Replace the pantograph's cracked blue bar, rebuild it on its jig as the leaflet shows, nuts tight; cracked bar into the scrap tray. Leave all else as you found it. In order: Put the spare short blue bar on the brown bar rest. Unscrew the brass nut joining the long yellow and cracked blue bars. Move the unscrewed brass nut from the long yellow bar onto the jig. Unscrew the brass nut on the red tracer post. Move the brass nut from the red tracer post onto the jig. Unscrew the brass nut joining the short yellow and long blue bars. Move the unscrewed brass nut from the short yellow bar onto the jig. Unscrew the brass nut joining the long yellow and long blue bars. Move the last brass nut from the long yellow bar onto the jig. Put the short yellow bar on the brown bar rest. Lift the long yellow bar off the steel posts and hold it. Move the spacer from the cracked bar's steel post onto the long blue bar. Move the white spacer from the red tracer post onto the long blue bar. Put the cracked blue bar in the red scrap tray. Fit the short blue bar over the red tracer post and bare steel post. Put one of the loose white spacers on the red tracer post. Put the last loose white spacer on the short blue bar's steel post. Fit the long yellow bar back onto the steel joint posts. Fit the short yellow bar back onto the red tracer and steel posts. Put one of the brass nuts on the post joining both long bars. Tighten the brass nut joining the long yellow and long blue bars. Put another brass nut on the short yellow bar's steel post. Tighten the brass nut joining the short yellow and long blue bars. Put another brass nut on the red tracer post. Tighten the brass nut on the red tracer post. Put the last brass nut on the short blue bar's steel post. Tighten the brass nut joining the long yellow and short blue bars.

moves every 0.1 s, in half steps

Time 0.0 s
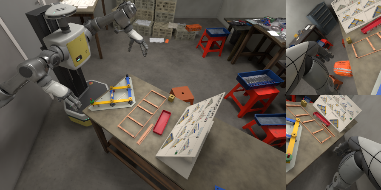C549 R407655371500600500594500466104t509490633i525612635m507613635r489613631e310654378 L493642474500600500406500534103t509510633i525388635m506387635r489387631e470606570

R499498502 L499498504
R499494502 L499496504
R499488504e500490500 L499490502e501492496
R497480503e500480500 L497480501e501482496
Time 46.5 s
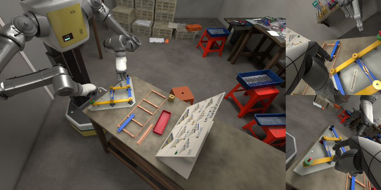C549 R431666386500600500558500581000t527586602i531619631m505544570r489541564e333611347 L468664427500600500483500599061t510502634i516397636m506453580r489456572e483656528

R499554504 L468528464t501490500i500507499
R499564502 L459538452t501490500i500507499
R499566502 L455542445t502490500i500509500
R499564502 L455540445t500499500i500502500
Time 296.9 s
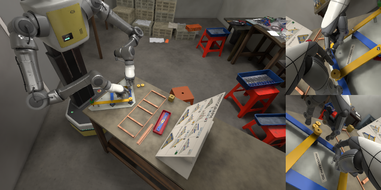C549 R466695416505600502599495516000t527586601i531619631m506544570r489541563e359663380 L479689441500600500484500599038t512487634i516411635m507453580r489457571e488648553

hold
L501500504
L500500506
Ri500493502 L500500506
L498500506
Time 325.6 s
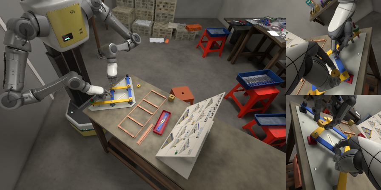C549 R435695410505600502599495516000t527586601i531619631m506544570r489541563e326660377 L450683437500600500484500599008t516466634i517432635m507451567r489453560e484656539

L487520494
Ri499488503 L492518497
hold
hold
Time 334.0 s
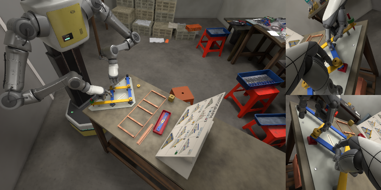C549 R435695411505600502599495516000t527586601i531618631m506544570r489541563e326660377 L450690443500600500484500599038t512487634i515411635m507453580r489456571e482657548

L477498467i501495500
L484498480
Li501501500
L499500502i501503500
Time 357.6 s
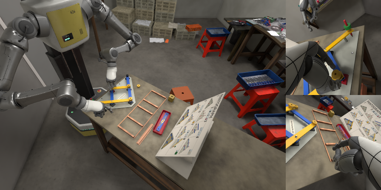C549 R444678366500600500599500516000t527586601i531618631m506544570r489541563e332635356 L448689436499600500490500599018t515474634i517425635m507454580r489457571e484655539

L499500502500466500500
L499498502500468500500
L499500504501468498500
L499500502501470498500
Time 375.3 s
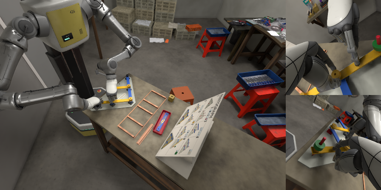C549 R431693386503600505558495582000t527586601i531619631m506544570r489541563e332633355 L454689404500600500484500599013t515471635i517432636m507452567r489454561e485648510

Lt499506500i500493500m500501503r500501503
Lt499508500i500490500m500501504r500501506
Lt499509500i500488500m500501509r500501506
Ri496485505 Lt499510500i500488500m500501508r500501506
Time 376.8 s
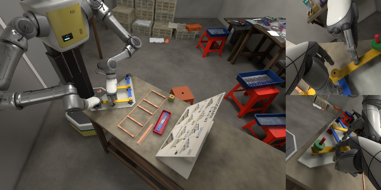C549 R431693386503600505558495582000t527586601i531619631m506544570r489541563e332633355 L453689405500600500484500599039t512487635i517411636m507453580r489456571e485649511

L499502510
L499500510
L497500508
L497500508
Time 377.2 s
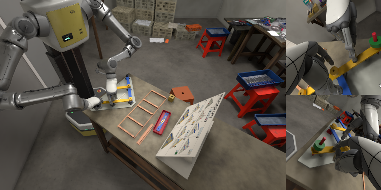C549 R431693386503600505558495582000t527586601i531619631m506544570r489541563e332633355 L453689407500600500484500599039t512487635i517411636m507453580r489456571e485649512

L499500508
L499500508
Ri496485504 L497500509
L486500516
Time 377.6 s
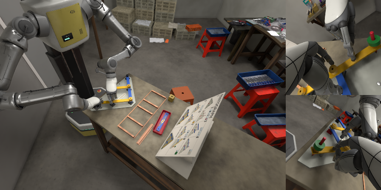C549 R431693386503600505558494582000t527586601i531619631m506544570r489541563e332633355 L452690409500600500484500599039t512487635i517411636m507453580r489456571e485650514

L476500521
L475500525
L479500525i500503500
L493500527i500505500e505500516
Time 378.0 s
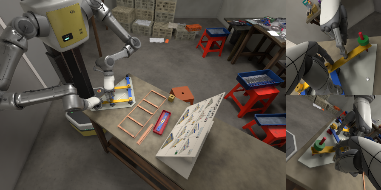C549 R431693386503600505558494582000t527586601i531619631m506544570r489541563e332633355 L448690413500600500484500599040t512487635i517408636m507453580r489456571e484652516

L506500527e509496522
L517500525500498500500i499504500e511494525
L527500520i498504499
L535502510
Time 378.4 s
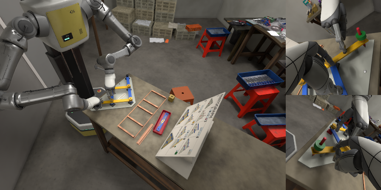C549 R431693386503600505558495582000t527586601i531619631m506544570r489541563e332633355 L450690418500600500484500599037t512488634i517415635m507453580r489456571e486651522

Ri497485504 L533500496i498498500
L528500486i498495500
L520500477i499493500
L507500473i499493500
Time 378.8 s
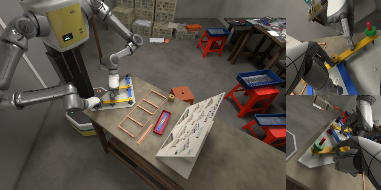C549 R431693386503600505558495582000t527586601i531618631m506544570r489541563e332633355 L456690416500600500484500599037t512487635i515416635m507453580r489456571e488649521

Ri497486504 L496498473i500493500
L484498478i501494501
L474498483
L470498494i502499501
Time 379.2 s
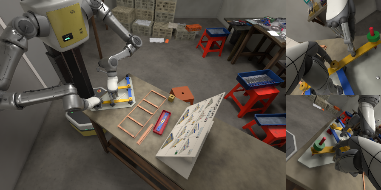C549 R431693386503600505558494582000t527586601i531619631m506544570r489541563e332633355 L453690411500600500483500599041t512488635i515407635m507453580r489456571e486650516

L469500504i502502500
L474500514i502504500
L482500521i501505500
L495500526i501505500
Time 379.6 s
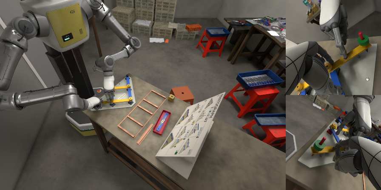C549 R431693386503600505558495582000t527586601i531619631m506544570r489541563e332633355 L448690413500600500484500599041t512488634i517407636m507453580r489456571e484652516

L506500527i500506500
L517500525i500506500
L526498517i498505500
L533498507e519482513
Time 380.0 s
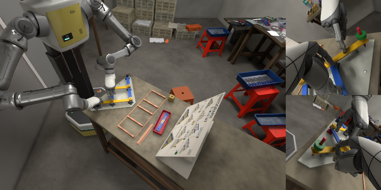C549 R431693386503600505558495581000t527586601i531619631m506544570r489541563e332633355 L450690418500600500484500599037t512488634i518415636m507453580r489456571e485652522

L534500499i498498500
L529500489i498495500
Ri497485505 L522500480i498493500
L507500473i499492499
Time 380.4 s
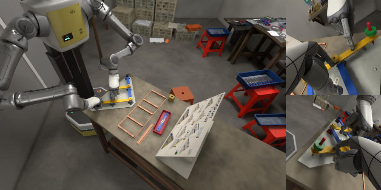C549 R431693386503600505558495582000t527586601i531619631m506544570r489541563e332633355 L455690417500600500484500599036t512487635i516417635m507453580r489456571e488649521

L495500471
L485498470i500495500
L479498470i501496500
L485498482i502498500
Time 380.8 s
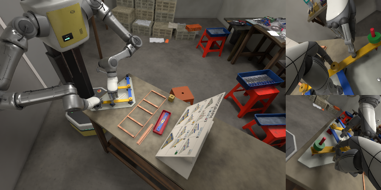C549 R431693386503600505558494582000t527586601i531619631m506544570r489541563e332633355 L453690409500600500483500599040t512488635i515409635m507453580r489456571e486649515

Ri497486504 Li501501500
Li500503501
Li500503501
L500500500
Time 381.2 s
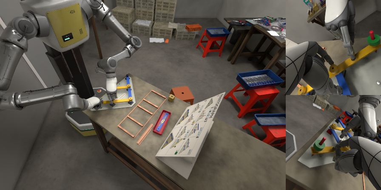C549 R431693386503600505558495582000t527586601i531618631m506544570r489541563e332633355 L453690409500600500484500599039t512488634i516411636m507453580r489456571e486650514

hold
Ri497486503
L497498503
L485498514
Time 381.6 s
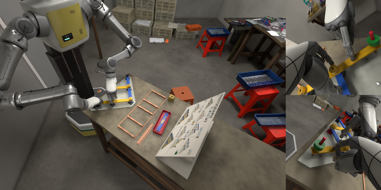C549 R431693386503600505558495582000t527586601i531619630m506544570r489541563e332633355 L452690409500600500483500599039t512488634i516411636m507453580r489456571e485650514

L473498523
Ri496485504 L475500525
Ri496484505 L483500526
L495500528i500504500
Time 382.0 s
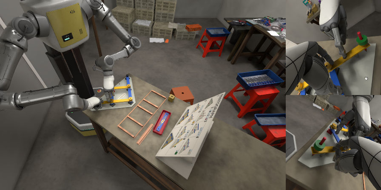C549 R431693386503600505558495582000t527586601i531619630m506544570r489541563e332633355 L447690414500600500484500599040t512488634i516408636m507453580r489456571e484652517

L506500527i500505499
L520500523i500505499
L528498516
L533498507
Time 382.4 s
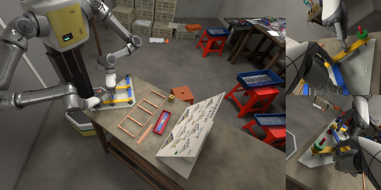C549 R431693386503600505558495582000t527586601i531619631m506544570r489541563e332633355 L451689418500600500484500599037t512488635i517416635m507453580r489456571e486652522

L533500496i498498500e518482504
L526500486i498496500
L518500479i498494501
L506500475i499493501
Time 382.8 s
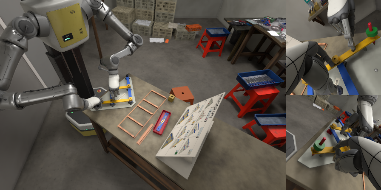C549 R431693386503600505558495582000t527586601i531618631m506544570r489541563e332633355 L456690415500600500483500599037t512487635i515415635m507453580r489456571e488649521

L496500473i500493501
L482498477i501494500
L472498484
Ri497485505 L468500494i502499500
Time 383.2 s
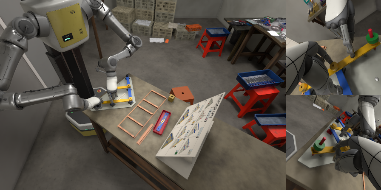C549 R431693386503600505557494582000t527586601i531619631m506544570r489541563e332633355 L452690411500600500483500599041t512487635i515407635m507453580r489456571e486650516

L467500504i502502500
L471500516
Ri497485504 L482498523i501504500
Ri497486504 L495498528i500504500
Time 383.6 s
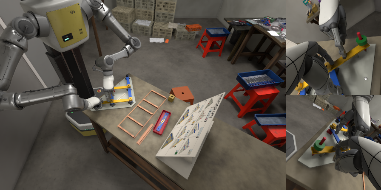C549 R431693386503600505558495582000t527586601i531619631m506544570r489541563e332633355 L447689414500600500484500599040t512488634i517409635m507453580r489456571e484652516

L507500528
Ri497485504 L519502525
L528500518i499501500
L535498508
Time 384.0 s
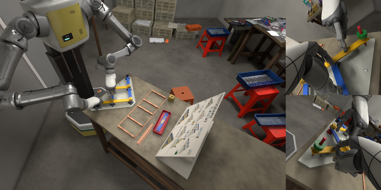C549 R431693386503600505558495581000t527586601i531619631m506544570r489541563e332633355 L451690418500600500484500599037t512488635i517414635m507453580r489456571e486652522

L535498497i498498500
L530500485i498496500
L520500477i498495500
L507500473i499495500e504490476
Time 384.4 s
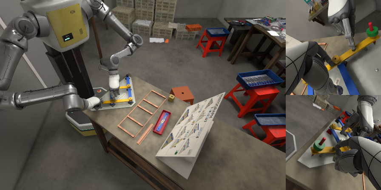C549 R431693386503600505558494582000t527586601i531618631m506544570r489541563e332633355 L456690415500600500484500599038t512487635i515413635m507453580r489456571e488649521

L495500471i500495500
L483498469
L477498473i501497500
Ri496486504 L484498484
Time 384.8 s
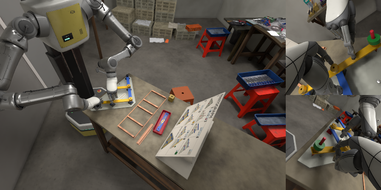C549 R431693386503600505558494582000t527586601i531619631m506544570r489541563e332633355 L453690409500600500484500599040t512488635i515409635m507453580r489456571e486649515

Li501501500
Li501502500
L501500503
hold
R498512499 Lt500502499i500502500
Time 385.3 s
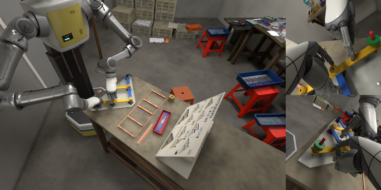C549 R431693386503600505558495582000t527586601i531619631m506544570r489541563e332633355 L453690409500600500484500599039t512488634i517411635m507453580r489456571e486649514

R498502499 L500500500500496500500t500499499i500505500
R498484499 L501500498500492500500
R499454497490502505500i498487503 L501498498500492500500t501497500i500505500
R502432494492506504500i499491502 L501498498500490500500t501497500i500505500
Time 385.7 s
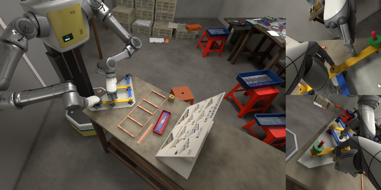C549 R431689385501600502558498581000t527586601i528606635m506544570r489541563e332630354 L453690408500600500479500598036t512487634i517416635m507453580r489456571e485650513

R508442488496518501500i502508498 L500498500500490500500i500505500
R513466479498528499500i503512497 L500498500500490500500t501498500i500505500
R517484474500534500500i503512497 L501500498500490500500t501497500i500505500
R519492475500534500500i502507498 L501500496498490499500i500499500
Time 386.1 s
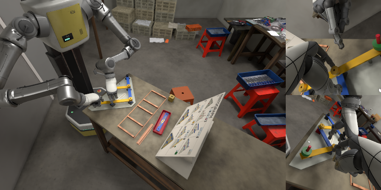C549 R434680381500600500572499569000t527586601i530615632m506544570r489541563e331627353 L453690407499600500472499596030t513484634i517421636m507453580r489456571e483652512

R519494475500534500500 L501500498498490499500t501496501i500498500
R519494475498534499500 L500498500500490500500t501496501
R519496475498532499500 L501498498500490500500t501496500
R519496475500532500500 L501498498500490500500t501495500
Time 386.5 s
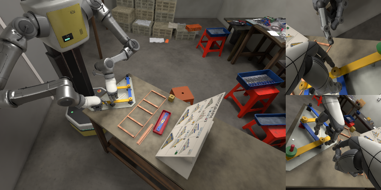C549 R437679376500600500585500552000t527586601i531619631m506544570r489541563e330629354 L453690406499600500466500594027t514480634i517419636m507453580r489456571e481653510

R520494473500534500500 L501500498501490498500t501495500
R517494474498534499500 L501500498501490498500
R516494478498530499500 L501500498500490500500t501496500
R515496480498526499500 L501498498500490500500t501496500
